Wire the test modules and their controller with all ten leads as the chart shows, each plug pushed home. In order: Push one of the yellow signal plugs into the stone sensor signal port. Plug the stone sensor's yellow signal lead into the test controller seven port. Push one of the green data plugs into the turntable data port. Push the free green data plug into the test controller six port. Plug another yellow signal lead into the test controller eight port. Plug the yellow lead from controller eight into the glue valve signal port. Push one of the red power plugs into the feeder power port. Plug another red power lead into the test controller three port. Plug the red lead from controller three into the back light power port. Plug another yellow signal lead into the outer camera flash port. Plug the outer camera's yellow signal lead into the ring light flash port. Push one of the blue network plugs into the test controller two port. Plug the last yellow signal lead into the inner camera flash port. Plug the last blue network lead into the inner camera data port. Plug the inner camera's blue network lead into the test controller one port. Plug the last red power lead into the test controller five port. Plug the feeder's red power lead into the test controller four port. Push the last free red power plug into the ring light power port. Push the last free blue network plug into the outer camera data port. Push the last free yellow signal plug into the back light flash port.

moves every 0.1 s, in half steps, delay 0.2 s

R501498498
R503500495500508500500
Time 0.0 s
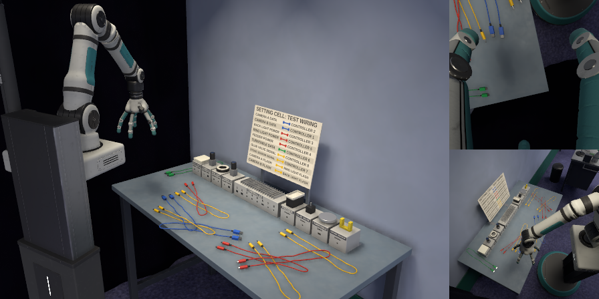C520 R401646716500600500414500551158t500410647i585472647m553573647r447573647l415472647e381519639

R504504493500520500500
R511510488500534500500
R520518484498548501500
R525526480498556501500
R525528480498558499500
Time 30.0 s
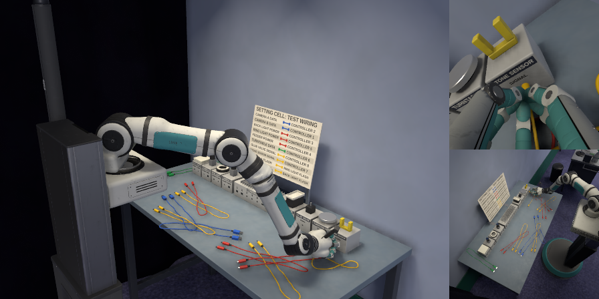C520 R602721594566539564472592473005t500490646i508498645m508511647r494506645l490496646e506611557

R491502498t500500501i501498501m498496499r499502501l500501500
R489502497r499502501
Ri501499500
R493498498t500501499
hold
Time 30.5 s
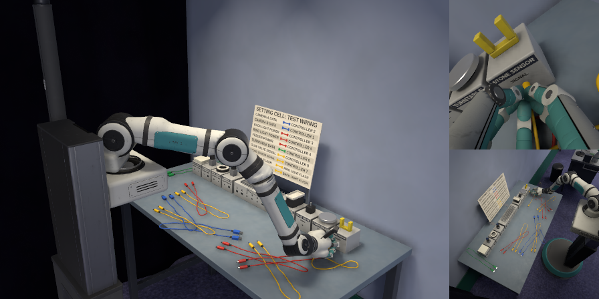C520 R602721594566538565473592473006t500489648i510497647m509510648r495507645l488496648e507611556

Ri499500500r499501501
hold
Rm497498499
Rt500498500i502499500m499501499r497504501l499500499
R499498502t500494499i506498499m501504498r495507500l496499498
R501498502t500491499i509497499m504507498r493509500l493498499
R501498502t500492500i509497500m505509499r493510501l492498500
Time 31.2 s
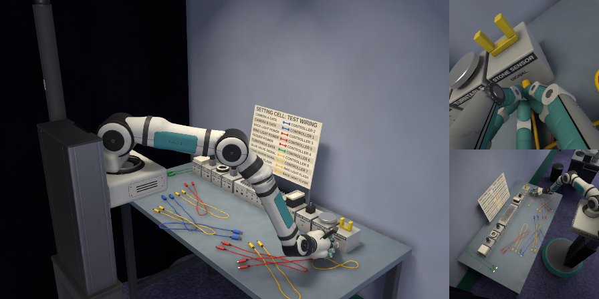C520 R601721594566538565473593474007t500488647i511496647m509510648r494508646l487496648e506611556

Rt500495500r496506501
R501496502m502503501
hold
hold
hold
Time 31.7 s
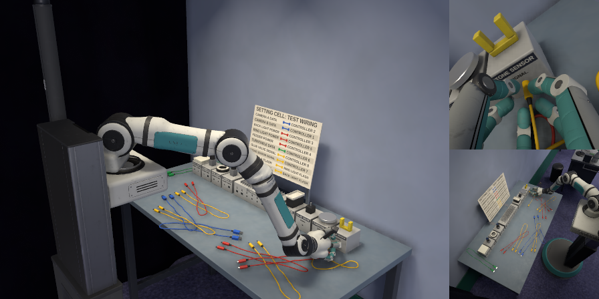C520 R602722594566538565473593474029t500478647i521493647m514519646r487518647l479493647e506611556

R498496501
R498494501
R498488501
R496480499
R492470494
R481460487t500503500i496501500m498497500r502497500l504501500
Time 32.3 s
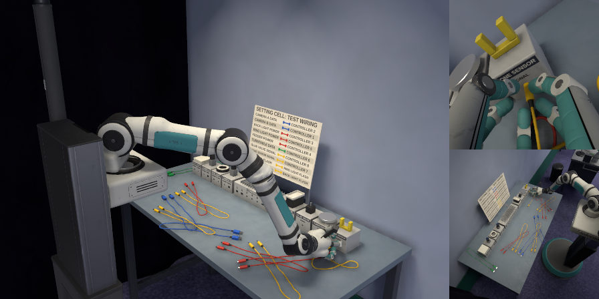C520 R602720594566538565473593474029t500478647i521493647m514519647r487518647l479493647e507610557

R470448478t500502499i496501498m498497498r502497498l504501498
R467448481496490501500t500506497i492503496m495493496r505493496l509503496
R473458493492472507500t500502500i499501500m499498500r501499500l501500500
R475472506486458510500t500502499i497501499m498498499r502498499l503501499
R470484513481450512500t500504498i494502497m496495497r504495497l506502497
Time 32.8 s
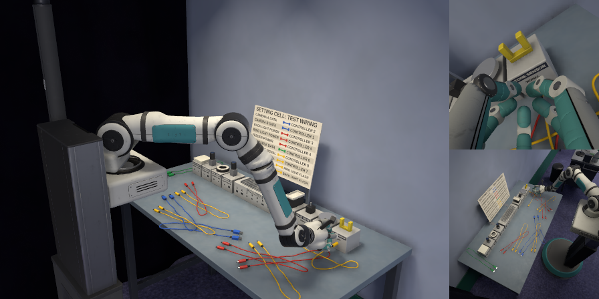C520 R596709591563540567474592470018t500482645i516495644m510514644r490514644l485495645e507597554

R466490520479446513500t500498501i502499501m501501501r499502501l498500501
R466496525478444511500t500501501i499500500m499499500r501499500l501500500
R466500525476444509500t500504499i495502498m497496498r503496498l505501498
R464504527475444506500t500499501i503499502m502502502r498502502l497499502
R465504529476444503500
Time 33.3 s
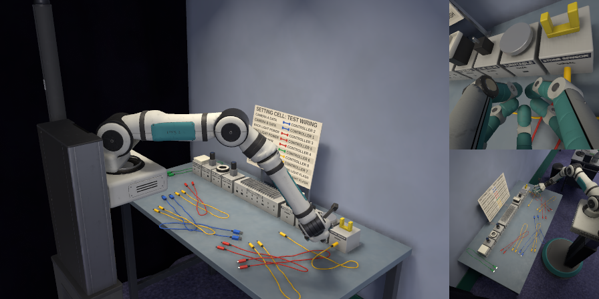C520 R587707596524557579485582445015t500483645i515495645m509512645r491513644l486496645e506593552

R463506530475444501500m503504503
R464508532474446497500
R464508534475446495500
R464510534477446494500
R464516532479446492500
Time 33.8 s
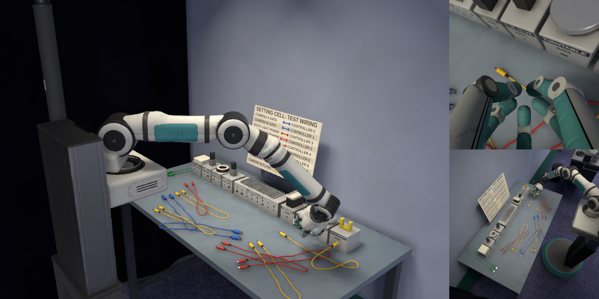C520 R577710603486575565517567427020t500482646i517494646m511514647r489515646l483495647e507598560

R469518528481452491500
R479514521485464492500
R487510512492478494500
R493504506497490497500
R498498501
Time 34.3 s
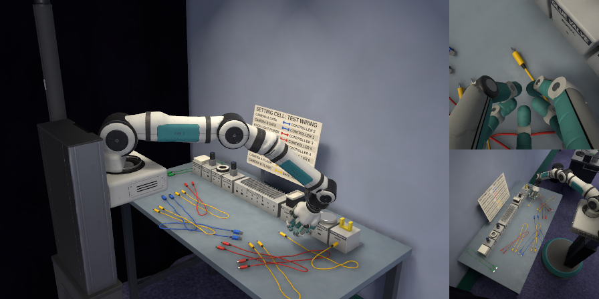C520 R570714610469585542551552431020t500482646i518494647m511514647r489515646l483495647e506602572

hold
hold
hold
R485520521506500505500t500498500i501500500m501502500r499501500l498499500
R475542543511500509500
R469554555514500511500i501500500r499501500
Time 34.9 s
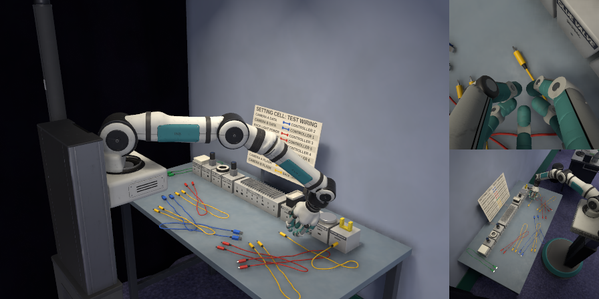C520 R570715610468586541553552433020t500482646i518494647m511515647r489515646l483495647e506603573

R474548552513502509500
R480538531
R489526512
R497512503502500499500
R496508501
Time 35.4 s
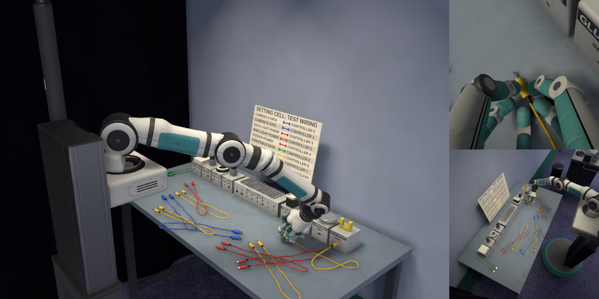C520 R564727622463579548548561437023t500480646i519494647m512516646r488516646l481494647e504620576

Rr500503501
Rm502504502r500505502
Rt500501500i498500500m501502502r501503502l502501500
Rt500505500i495501500m499499502r503500502l505502500
R494506500t500508500
Rt500505500i495502500m498499501r503499501l505502500
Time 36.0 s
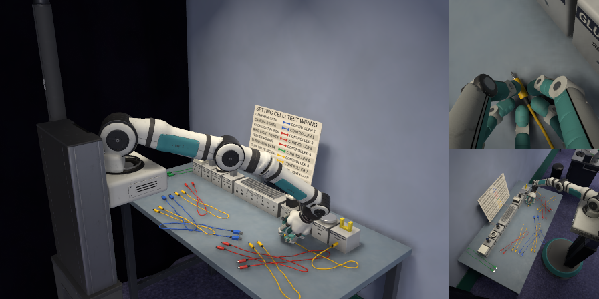C520 R564728622463579549548561438020t500480646i518494647m510513645r488513645l481494647e503623576

Rt500505500i495502500m497499501r503499501l505502500
Rt500501500i497501499m498500500r502501500l503501499
Rt500505497i493503495m495496497r505496497l508502495
Rt500506497i491503495m494495496r506495496l509503495
hold
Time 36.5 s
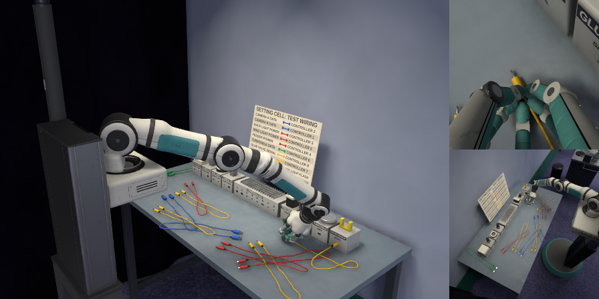C520 R564728622463579549548561438008t500488647i513496647m509509646r491509646l487496647e503623576

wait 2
Rt500499501i501500500m500503501r500503501l500501500
Rt500502498i495502497m497498498r504498498l505502497
R496500499t500505498i492503496m495496497r505496497l508503496
hold
Rt500504498
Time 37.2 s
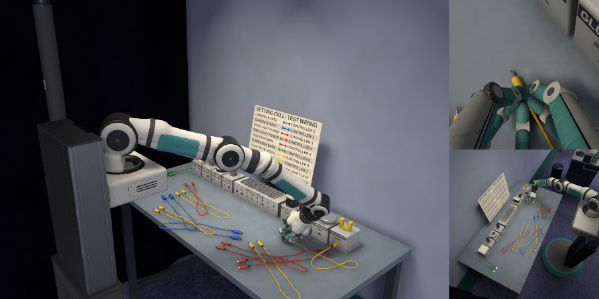C520 R564729622463579549548562438006t500490646i511496646m508508645r492508645l489496646e503623576

Rt500504498
Rt500501500i499501499m499502500r501502500l501501499
Rt500504498i494502496m496497497r504497497l506502496
R496502499i492503496m495496497r505496497l508503496
Rt500505497
Rl508503496
R496500499
R496498499
R496492499
R496484499
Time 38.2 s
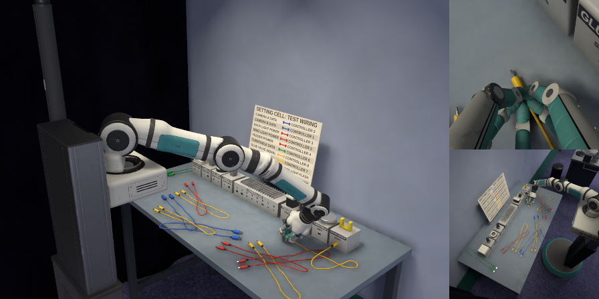C520 R564728622463579549548562438006t500490646i511496647m508508645r492508645l489496647e503623576

R498472499
R498460499
R498448499
R498438499
R498430499
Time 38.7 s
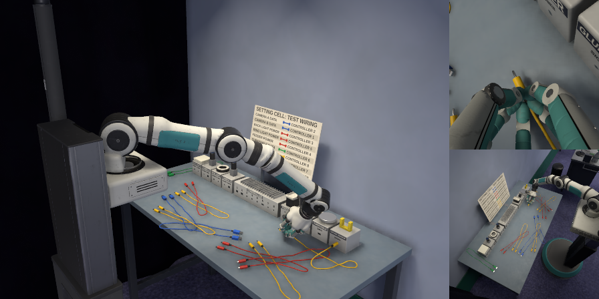C520 R564722622463579549548562438006t500490646i510497647m508509646r492509646l489497647e505615576

R498420499
R498416501
R498444501
R496478499
R496498499
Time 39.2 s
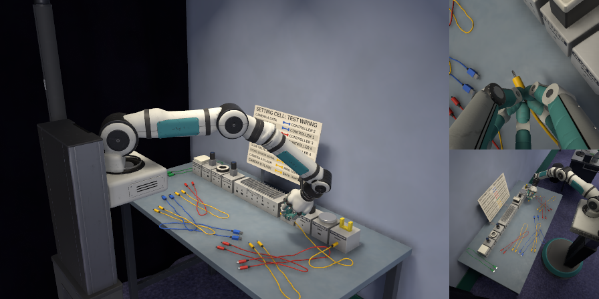C520 R564703622463579549549561438006t500490646i510497647m508509646r492509646l489497647e505595577

hold
hold
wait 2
R497500497
hold
R498498499
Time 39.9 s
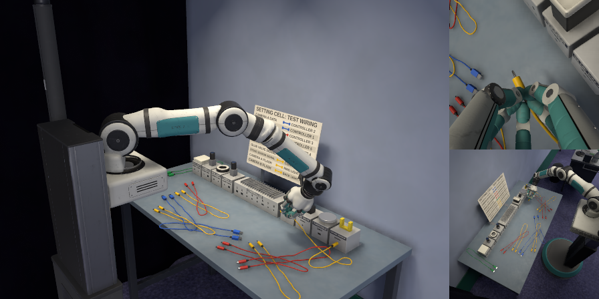C520 R563702622463579549548562438006t500490646i510497647m508509646r492509646l489497647e505593577

hold
hold
hold
hold
B500502500
B500504500
